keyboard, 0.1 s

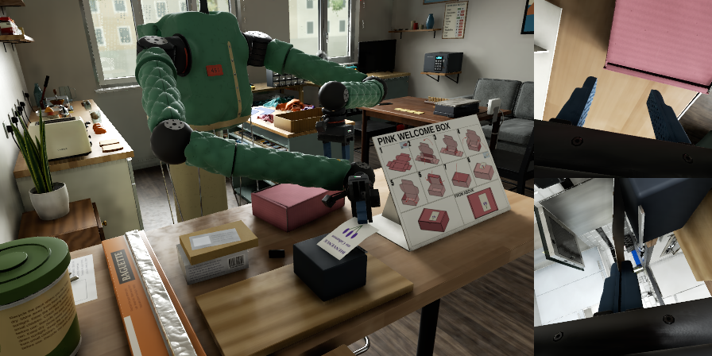R 191 398 746, -17 11 -98, 15 98 9, 0. L 200 389 1123, 6 100 -7, -63 9 77, 60. Base. Camera 526, -2 36 93, 100 5 0

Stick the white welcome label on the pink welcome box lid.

R> a1 r8 w1 q3 L> a1
